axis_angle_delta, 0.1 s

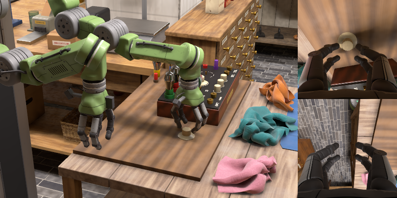R 472 -270 168, 0 0 -100, 0 100 0, 40, tips 18 -28 146, 18 28 146, -18 28 146, -18 -28 146. L 623 106 52, 2 7 -100, -97 26 0, 40, tips 18 28 147, 18 -28 147, -18 -28 146, -18 28 147. Base. Camera 1019 -1263 821, -33 84 -43, 93 37 0

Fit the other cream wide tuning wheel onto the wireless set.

right position: 0.0 0.0 0.0; gripper: 4.0; thumb: 0.0 0.0 0.0; index: 0.0 0.0 0.0; middle: 0.0 0.0 0.0; ring: 0.0 0.0 0.0
left position: 0.0 0.0 -0.9; rotation: -0.11 -0.99 0.12 0.1; gripper: 4.0; thumb: 0.0 0.0 0.0; index: 0.0 0.0 0.0; middle: 0.0 0.0 0.0; ring: 0.0 0.0 0.0
base: 0.0 0.0 0.0
